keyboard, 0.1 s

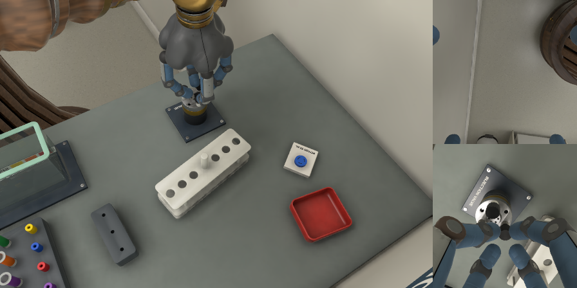R -27 554 457, 0 100 0, 34 0 -94, 23, tips 0 -21 178, 21 0 179, 0 21 179, -21 0 179. L -164 578 964, 0 100 0, -6 0 -100, 195, tips 0 110 179, 110 0 179, 0 -110 179, -110 0 179. Base. Camera 688, 2 86 50, 100 -2 0

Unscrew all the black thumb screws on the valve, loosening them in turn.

R> f1 e11 x1
